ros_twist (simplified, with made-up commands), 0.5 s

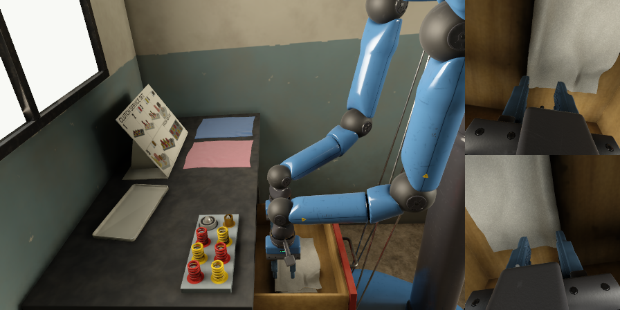R 410 -5 719, 0 0 -100, 100 0 0, 40. L 410 169 719, 0 0 -100, -100 0 0, 40. Base. Camera 420 948 1545, 12 -87 -48, -99 -8 -9

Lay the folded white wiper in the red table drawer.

right_twist: {linear: {x: -0.015, y: -0.001, z: 0.051}, angular: {x: 0.00, y: 0.00, z: 0.00}}
right_gripper: {position: 0.040}
left_twist: {linear: {x: -0.016, y: 0.000, z: 0.050}, angular: {x: 0.00, y: 0.00, z: 0.00}}
left_gripper: {position: 0.040}
cmd_vel: {linear: {x: 0.000, y: 0.000}, angular: {z: 0.000}}
